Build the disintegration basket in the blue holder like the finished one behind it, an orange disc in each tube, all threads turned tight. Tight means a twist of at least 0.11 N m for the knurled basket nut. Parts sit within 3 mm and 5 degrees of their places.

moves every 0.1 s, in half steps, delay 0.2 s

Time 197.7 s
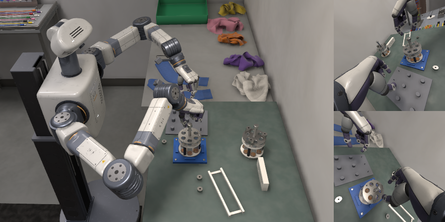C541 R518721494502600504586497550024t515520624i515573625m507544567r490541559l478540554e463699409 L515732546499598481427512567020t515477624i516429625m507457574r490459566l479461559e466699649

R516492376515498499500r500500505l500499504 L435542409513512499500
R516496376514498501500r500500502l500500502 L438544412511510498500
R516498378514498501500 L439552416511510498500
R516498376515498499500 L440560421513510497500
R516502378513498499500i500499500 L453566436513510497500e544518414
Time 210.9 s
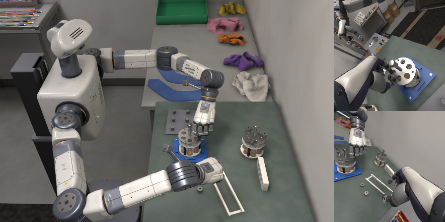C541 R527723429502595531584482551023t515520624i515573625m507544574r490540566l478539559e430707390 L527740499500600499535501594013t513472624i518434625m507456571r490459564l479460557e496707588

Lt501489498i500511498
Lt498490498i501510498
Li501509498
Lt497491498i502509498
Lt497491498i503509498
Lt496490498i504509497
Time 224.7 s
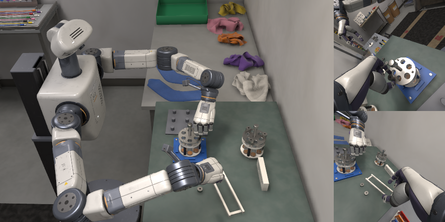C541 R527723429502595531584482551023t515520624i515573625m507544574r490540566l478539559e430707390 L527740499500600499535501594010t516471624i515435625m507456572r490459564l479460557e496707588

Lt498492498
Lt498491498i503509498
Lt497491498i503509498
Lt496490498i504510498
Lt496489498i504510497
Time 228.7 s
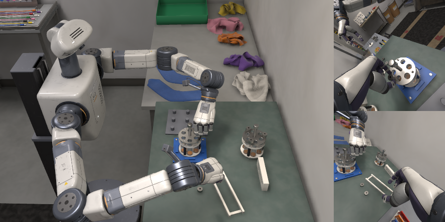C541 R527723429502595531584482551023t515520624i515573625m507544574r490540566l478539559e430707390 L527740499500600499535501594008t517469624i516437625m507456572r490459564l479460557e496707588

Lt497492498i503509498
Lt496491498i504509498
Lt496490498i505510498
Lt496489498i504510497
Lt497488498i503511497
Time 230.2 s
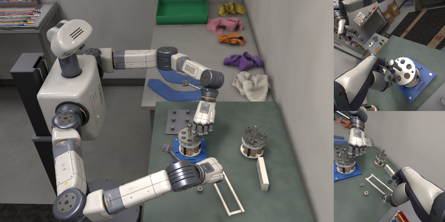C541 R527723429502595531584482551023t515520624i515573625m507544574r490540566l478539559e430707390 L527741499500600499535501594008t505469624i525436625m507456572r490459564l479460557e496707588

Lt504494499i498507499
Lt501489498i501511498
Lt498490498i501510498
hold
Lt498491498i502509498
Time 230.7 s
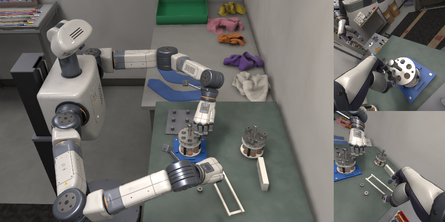C541 R527723429502595531584482551023t515520624i515573625m507544574r490540566l478539559e430707390 L527740499500600499535501594007t516468624i516437625m507456572r490459564l479460557e496707588

Lt497491498i503510498
Lt496490497i504510497
Lt496489498i505511497
Lt496488498i505511497
Lt497488498i503511497
Lt499488498i501511497
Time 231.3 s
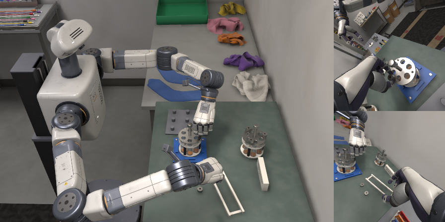C541 R527723429502595531584482551023t515520624i515573625m507544574r490540566l478539559e430707390 L527740499500600499535501594006t511468624i520439626m507456572r490459564l479460557e496707588

Lt497497500i503503500
Lt496500500i504500500
Lt495501500i504498500
Lt498503499i502496499
Lt504506500i496494500
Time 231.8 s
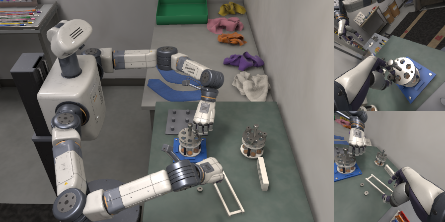C541 R527723429502595531584482551023t515520624i515573625m507544574r490540566l478539559e430707390 L527740499500600499535501594001t503465624i528442625m507456572r490459564l479460557e496707588

Lt511508500i489493500
Lt514506500i486495500
Lt511502500i490499500
Lt506496499i496505499
Lt502490498i500510498
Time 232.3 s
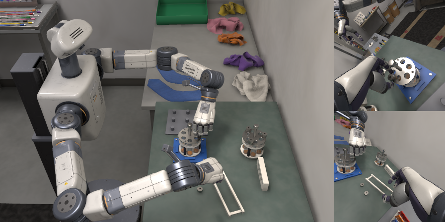C541 R527723429502595531584482551023t515520624i515573625m507544574r490540566l478539559e430707390 L527740499500600499535501594012t511472624i520434625m507456572r490459564l479460557e496707588

Lt501489498i502511498
Lt498491498
hold
Lt497491498i503510498
Lt496490498i504510497
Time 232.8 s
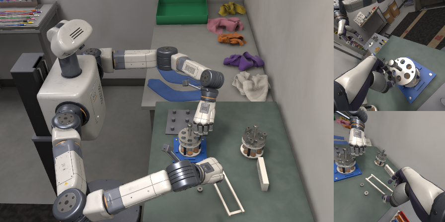C541 R527723429502595531584482551023t515520624i515573625m507544574r490540566l478539559e430707390 L527740499500600499535501594007t516468624i516437625m507456572r490459564l479460557e496707588

Lt496489498i505511497
Lt497488498i504511497
Lt498488498i503511497
Lt499488498i501511497
hold
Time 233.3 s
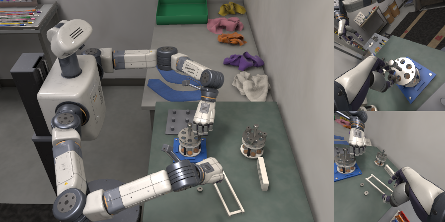C541 R527723429502595531584482551023t515520624i515573625m507544574r490540566l478539559e430707390 L527740499500600499535501594003t508466624i524440625m507456572r490459564l479460557e496707588

Lt497499500i503501500
Lt495502500i504498500
Lt496503500i503497500
Lt501505500i498494500
Lt509507500i492493500
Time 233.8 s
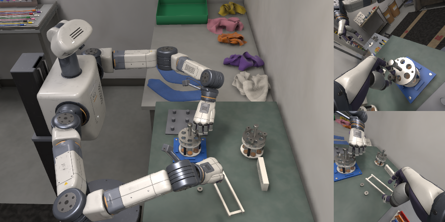C541 R527723429502595531584482551023t515520624i515573625m507544574r490540566l478539559e430707390 L527740499500600499535501594001t501464624i529442625m507456572r490459564l479460557e496707588

Lt514507500i487493500
Lt513504500i489497500
Lt508499499i494502499
Lt503493499i498508499
Lt501489498i501511498
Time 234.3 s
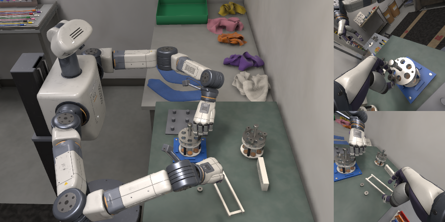C541 R527723429502595531584482551023t515520624i515573625m507544574r490540566l478539559e430707390 L527740499500600499535501594013t513472624i517433625m507456572r490459564l479460557e496707588

Lt498491498i501510498
Lt498492498
Lt497492498i502509498
Lt497491498i504509498
Lt496490498i505510498
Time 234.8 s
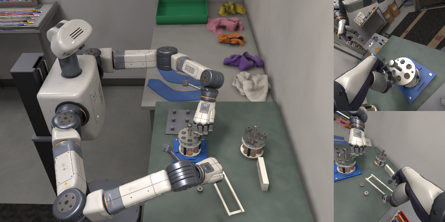C541 R527723429502595531584482551023t515520624i515573625m507544574r490540566l478539559e430707390 L527740499500600499535501594006t515468624i515438625m507456572r490459564l479460557e496707588

Lt496489498i505510497
Lt497488498i504511497
Lt498488498
Li501511497
Lt496497500i502502500
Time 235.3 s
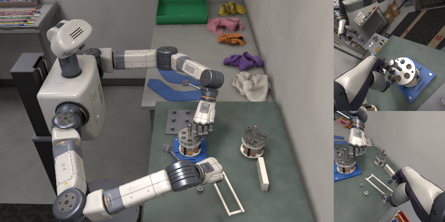C541 R527723429502595531584482551023t515520624i515573625m507544574r490540566l478539559e430707390 L527740499500600499535501594003t507466624i524441625m507456572r490459564l479460557e496707588

Lt495500500i504499500
Lt495501500i504498500
Lt499503500i501496500
Lt506506500i495493500
Lt512507500i488493500
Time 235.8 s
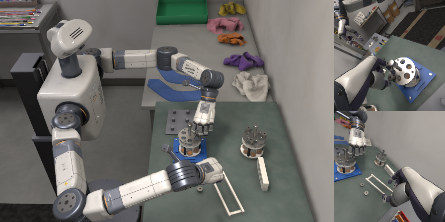C541 R527723429502595531584482551023t515520624i515573625m507544574r490540566l478539559e430707390 L527741499500600499535501594002t500465624i530441625m507456572r490459564l479460557e496707588

Lt514506500i487495500
Lt510501499i491500499
Lt505495499i497506499
Lt502490498i501510498
Lt500489498i501511498
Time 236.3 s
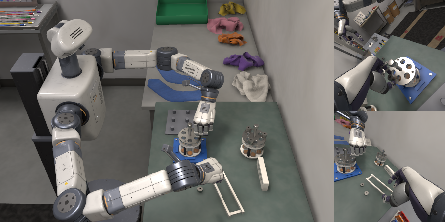C541 R527723429502595531584482551023t515520624i515573625m507544574r490540566l478539559e430707390 L527741499500600499535501594012t516471624i515434625m507456572r490459564l479460557e496707588

Lt498491498
Li502509498
Lt497491498i503510498
Lt496490498i504510498
Lt496489498i505510497
Lt496488498i505511497
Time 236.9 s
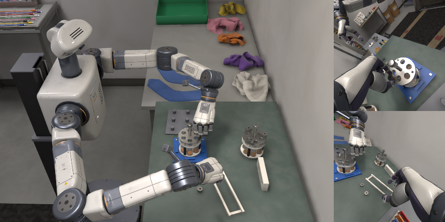C541 R527723429502595531584482551023t515520624i515573625m507544574r490540566l478539559e430707390 L527740499500600499535501594007t514468624i517438625m507456572r490459564l479460557e496707588

Lt497487498i503511497
Li501511497
Lt501489498i500511497
Lt496499500i503501500
Lt495502500i505498500
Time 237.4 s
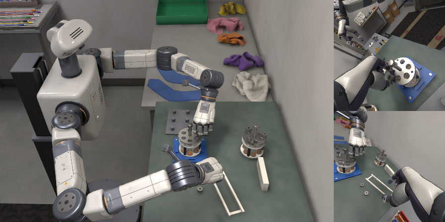C541 R527723429502595531584482551023t515520624i515573625m507544574r490540566l478539559e430707390 L527740499500600499535501594000t505464624i526442625m507456572r490459564l479460557e496707588

Lt497503500i503496500
Lt502506500i497494500
Lt510507500i490493500
L500500500t514507500i486494500
Lt512503499i489498500
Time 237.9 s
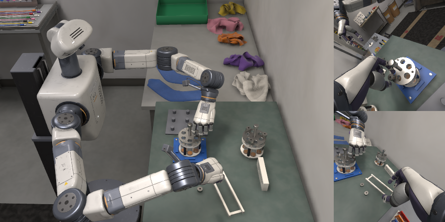C541 R527723429502595531584482551023t515520624i515573625m507544574r490540566l478539559e430707390 L527741499500600499535501594006t503468624i528438625m507456572r490459564l479460557e496707588

Lt507497499i495503499
Lt503491498i500509498
Lt501489498i502511498
Lt498491498i501510498
Li501509498
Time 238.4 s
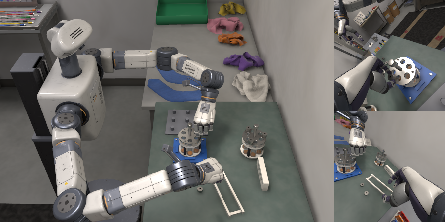C541 R527723429502595531584482551023t515520624i515573625m507544574r490540566l478539559e430707390 L527741499500600499535501594007t517468623i516437625m507456572r490459564l479460557e496707588

Lt497492498i503509497
Lt496491498
Lt496490498i505510497
Lt496489498i504510498
Lt497488498i504511498
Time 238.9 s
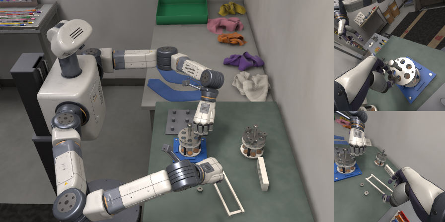C541 R527723429502595531584482551023t515520624i515573625m507544574r490540566l478539559e430707390 L527741499500600499535501594006t513468624i518438625m507456572r490459564l479460557e496707588

Lt498488498i502511497
Li501511497
Lt497498500i503502500
Lt495501500i504499500
Lt496502500i504497500
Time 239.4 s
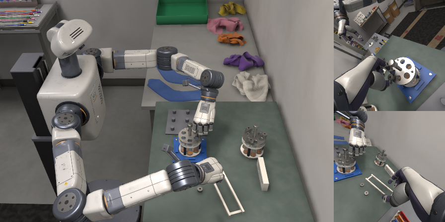C541 R527723429502595531584482551023t515520624i515573625m507544574r490540566l478539559e430707390 L527740499500600499535501594000t504464624i527443625m507456572r490459564l479460557e496707588

Lt500505500i499495500
Lt507507500i493493500
Lt513507500i487493500
Lt514505500i488495500
Lt509500500i493501500
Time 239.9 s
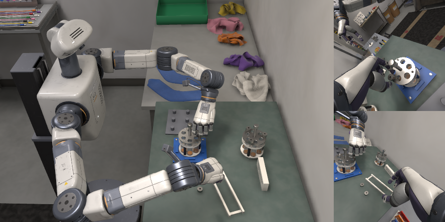C541 R527723429502595531584482551023t515520624i515573625m507544574r490540566l478539559e430707390 L527741499500600499535501594008t505469624i525437625m507456572r490459564l479460557e496707588

Lt504494499i498507499
Lt501489498i501511498
Lt498490498i501510498
Li501509498
Lt498492498i502509498
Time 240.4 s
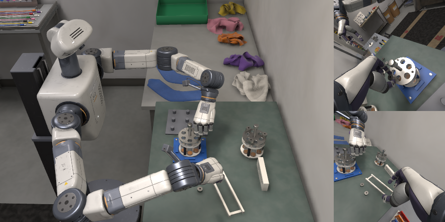C541 R527723429502595531584482551023t515520624i515573625m507544574r490540566l478539559e430707390 L527741499500600499535501594007t516468624i516438625m507456572r490459564l479460557e496707588

Lt497491498i503509497
Lt496490498i504510497
Lt495489498i504510497
Lt496488498i504511497
Lt497488498i503511497
Lt499488498i502511497
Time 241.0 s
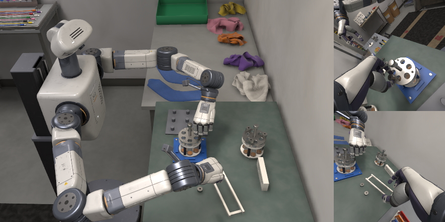C541 R527723429502595531584482551023t515520624i515573625m507544574r490540566l478539559e430707390 L527740499500600499535501594005t510467624i521439625m507456572r490459564l479460557e496707588

Lt496497500i503503500
Lt496499500i504500500
Lt495502500i504498500
Lt499503500i502497500
Lt505506500i496494500
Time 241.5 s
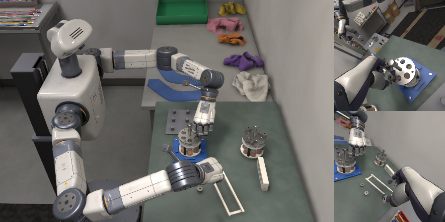C541 R527723429502595531584482551023t515520624i515573625m507544574r490540566l478539559e430707390 L527740499500600499535501594000t502464624i528442625m507456572r490459564l479460557e496707588

Lt511507500i489493500
Lt514506500i486494500
Lt510502499i490499500
Lt506496499i496505499
Lt502491498i500510498
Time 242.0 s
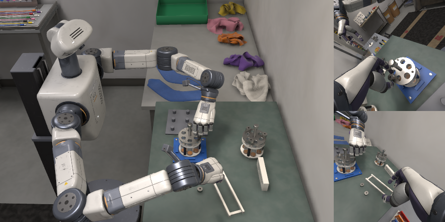C541 R527723429502595531584482551023t515520624i515573625m507544574r490540566l478539559e430707390 L527741499500600499535501594012t511471625i520434625m507456572r490459564l479460557e496707588

Lt501489498i501511498
Lt498491498
Li502509498
Lt497491498i503510497
Lt497490498i505510497
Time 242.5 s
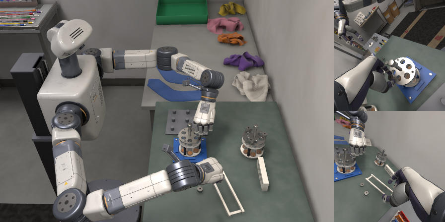C541 R527723429502595531584482551023t515520624i515573625m507544574r490540566l478539559e430707390 L527741499500600499535501594007t516468624i515437625m507456572r490459564l479460557e496707588

Lt496489498i505510497
Lt496488498i504511497
Lt497488498i503511497
Lt499488498i502512497
Lt500488498
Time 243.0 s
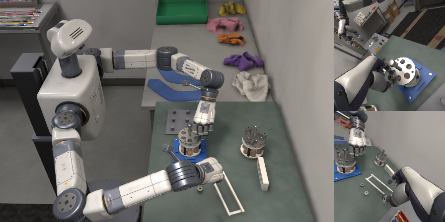C541 R527723429502595531584482551023t515520624i515573625m507544574r490540566l478539559e430707390 L527740499500600499535501594004t508467624i523439625m507456572r490459564l479460557e496707588

Lt496499500i502501500
Lt495502500i504497500
Lt496503500i503496500
Lt501505500i499494500
Lt509507500i492493500
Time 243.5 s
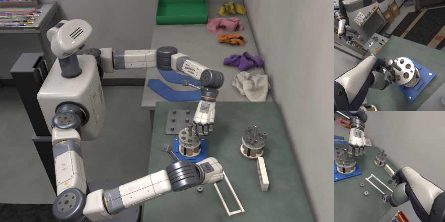C541 R527723429502595531584482551023t515520624i515573625m507544574r490540566l478539559e430707390 L527740499500600499535501594001t501465624i529442625m507456572r490459564l479460557e496707588

Lt514507500i487494500
Lt513504499i489497500
Lt508499499i494502500
Lt503493499i499508499
Lt501489498i501511498
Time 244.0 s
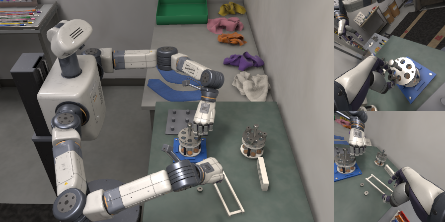C541 R527723429502595531584482551023t515520624i515573625m507544574r490540566l478539559e430707390 L527741499500600499535501594013t515472624i516434625m507456572r490459564l479460557e496707588

Lt498491498i501510498
Lt497491498
Li502510497
Lt497491498i504510497
Lt497490498i505510497
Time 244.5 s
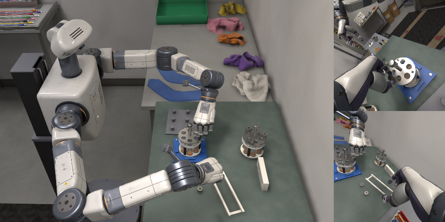C541 R527723429502595531584482551023t515520624i515573625m507544574r490540566l478539559e430707390 L527740499500600499535501594007t515468624i516437625m507456572r490459564l479460557e496707588

Lt496489498i504511497
Lt497488498i503511497
Lt498488498i502511497
Li501511497
Lt497498500i503502500
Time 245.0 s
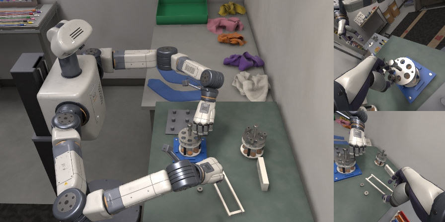C541 R527723429502595531584482551023t515520624i515573625m507544574r490540566l478539559e430707390 L527740499500600499535501594003t508466624i523440625m507456572r490459564l479460557e496707588

Lt496501500i504499500
Lt495502500i504498500
Lt499504500i501496500
Lt505507500i494493500
Lt512507500i488493500
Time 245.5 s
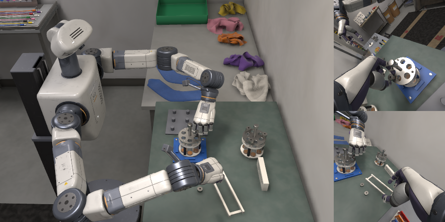C541 R527723429502595531584482551023t515520624i515573625m507544574r490540566l478539559e430707390 L527741499500600499535501594002t501465624i530441625m507456572r490459564l479460557e496707588

Lt514506500i487495500
Lt510501500i492500500
Lt505495499i497506499
Lt502490498i501511498
Lt501489498i501511498
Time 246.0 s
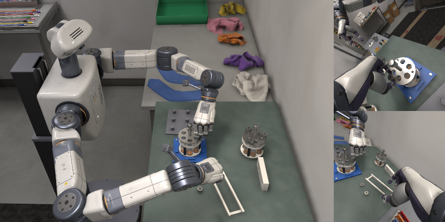C541 R527723429502595531584482551023t515520624i515573625m507544574r490540566l478539559e430707390 L527741499500600499535501594013t515472624i516433625m507456572r490459564l479460557e496707588

Lt498492498
Lt497492498i502509498
Lt496491498i503509497
Lt496490498i504509497
Lt496490498i504510497
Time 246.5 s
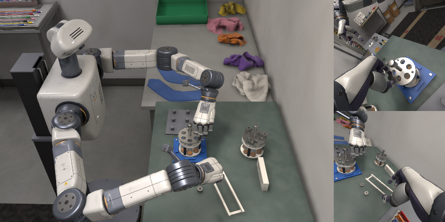C541 R527723429502595531584482551023t515520624i515573625m507544574r490540566l478539559e430707390 L527740499500600499535501594006t515468624i516438625m507456572r490459564l479460557e496707588

Lt496489498i504510498
Lt497488498i503511497
Lt499488498i502511497
Li500511497
Lt496499500i504501500
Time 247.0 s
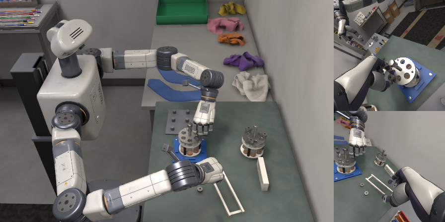C541 R527723429502595531584482551023t515520624i515573625m507544574r490540566l478539559e430707390 L527740499500600499535501594002t506465624i524441625m507456572r490459564l479460557e496707588

Lt495501500i505498500
Lt497503500i503497500
L500502500t503506500i497494500
Lt510508500i490493500
Lt514507500i487494500
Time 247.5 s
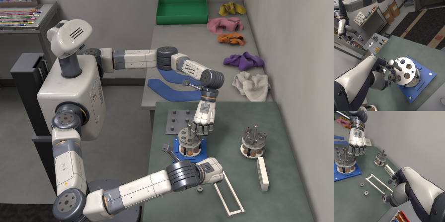C541 R527723429502595531584482551023t515520624i515573625m507544574r490540566l478539559e430707390 L527741499500600499535501594003t501466624i530440625m507456572r490459564l479460557e496707588

Lt512503500i490498500
Lt507497499i495503499
Lt502491498i499509498
Lt501489498i501511498
Lt498491498i501510498
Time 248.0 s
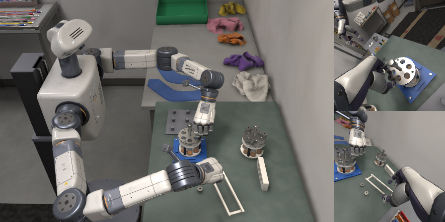C541 R527723429502595531584482551023t515520624i515573625m507544574r490540566l478539559e430707390 L527741499500600499535501594010t517470624i516436625m507456572r490459564l479460557e496707588

Lt498492498
Lt497491498i503509498
Lt496490498i504509498
Lt496490498i505510497
Lt496489498i504511497
Lt497488498i504511497
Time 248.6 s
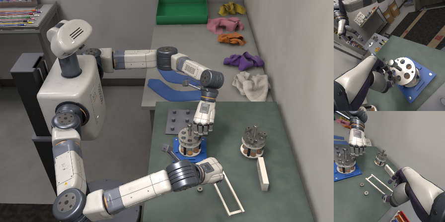C541 R527723429502595531584482551023t515520624i515573625m507544574r490540566l478539559e430707390 L527741499500600499535501594006t514468624i518438625m507456572r490459564l479460557e496707588

Lt498487498i502511497
Li500511497
Lt496498500i502502500
Lt495501500i504499500
Lt496502500i504498500
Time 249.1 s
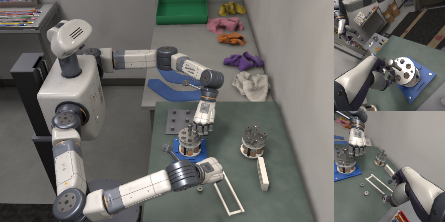C541 R527723429502595531584482551023t515520624i515573625m507544574r490540566l478539559e430707390 L527741499500600499535501594000t505463624i526442625m507456572r490459564l479460557e496707588

Lt500504500i500495500
Lt507507500i493493500
Lt513507500i487493500
Lt514505500i488495500
Lt509500499i493501499
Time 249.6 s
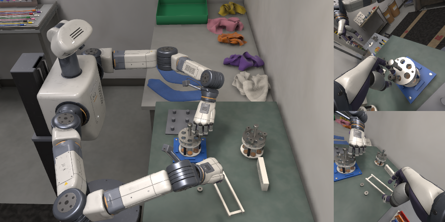C541 R527723429502595531584482551023t515520624i515573625m507544574r490540566l478539559e430707390 L527741499500600499535501594006t503468624i527438625m507456572r490459564l479460557e496707588

Lt504494499i498507499
Lt501489498i501511498
Lt498490498i501511498
hold
Lt497491498i502510498
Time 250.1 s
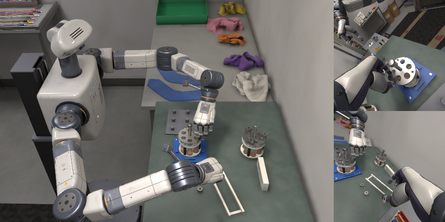C541 R527723429502595531584482551023t515520624i515573625m507544574r490540566l478539559e430707390 L527741499500600499535501594007t517468624i516437625m507456572r490459564l479460557e496707588

Lt497491498i504510498
Lt496490498i504510497
Lt496489498i504511497
Lt497488498i504511497
Lt498488498i503511497
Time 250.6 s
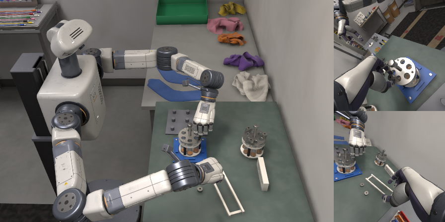C541 R527723429502595531584482551023t515520624i515573625m507544574r490540566l478539559e430707390 L527741499500600499535501594006t512468624i519438626m507456572r490459564l479460557e496707588

Lt500488498i502511497
Lt497497500i503502500
Lt496500500i503500500
Lt495502500i504498500
Lt498504500i501496500
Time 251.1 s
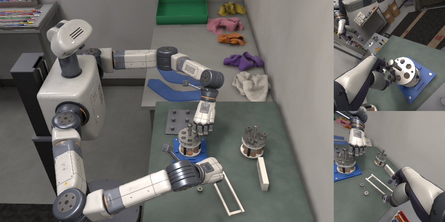C541 R527723429502595531584482551023t515520624i515573625m507544574r490540566l478539559e430707390 L527741499500600499535501594000t504463624i527443625m507456572r490459564l479460557e496707588

Lt504507500i496494500
Lt511508500i489493500
Lt515506500i487495500
Lt511502499i490499499
Lt506496499i496504499
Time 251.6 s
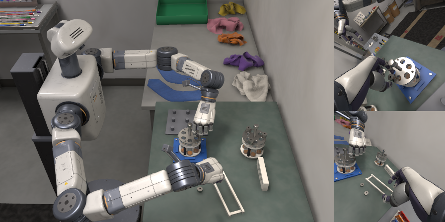C541 R527723429502595531584482551023t515520624i515573625m507544574r490540566l478539559e430707390 L527741499500600499535501594009t506470624i525436625m507456572r490459564l479460557e496707588

Lt502490498i500509498
Lt500489498i501511498
Lt498492498
Lt497492498i502509498
Li503509498
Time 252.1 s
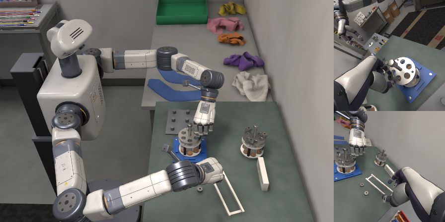C541 R527723429502595531584482551023t515520624i515573625m507544574r490540566l478539559e430707390 L527741499500600499535501594007t516468623i515438625m507456572r490459564l479460557e496707588

Lt496491498i504509498
Lt496490498i505510497
Lt496489498i505511497
Lt497488498
Lt498488498i501511497
